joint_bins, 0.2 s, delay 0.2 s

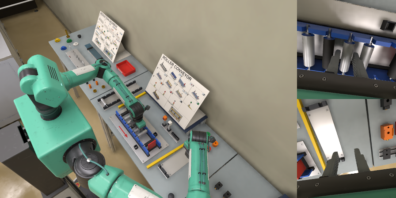R joints 82 68 -92 111 84 -83 -132, 517 -379 178, -1 -1 -100, -8 -100 1, 36. L joints 68 20 -97 108 65 -83 90, 441 3 56, 0 0 -100, -1 -100 0, 28. Torso joints 768. Base. Camera 79 -618 1217, 37 52 -77, 80 -60 -1

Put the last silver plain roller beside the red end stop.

128 128 128 128 128 128 128 83 133 131 133 135 134 122 129 64 128 128 128 128
